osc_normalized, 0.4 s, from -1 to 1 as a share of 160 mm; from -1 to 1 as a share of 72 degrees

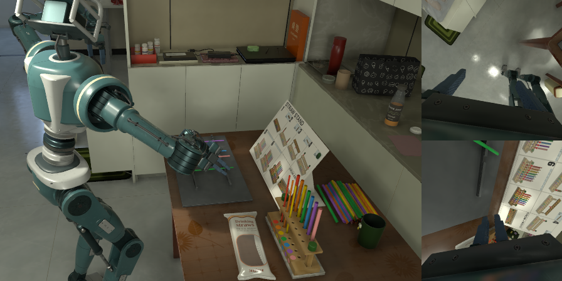R 439 -390 870, 59 -43 -68, 77 5 63, 14. L 353 441 1096, 0 0 -100, 0 -100 0, 110. Base. Camera -463 -1267 1766, 58 63 -52, 75 -66 4

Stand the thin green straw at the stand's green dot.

[0.100, 0.562, -0.123, -0.340, 0.201, 0.395, 0.75, 0.000, 0.000, 0.000, 0.000, 0.000, 0.000, -1.00, 0.000, 0.000, 0.000]
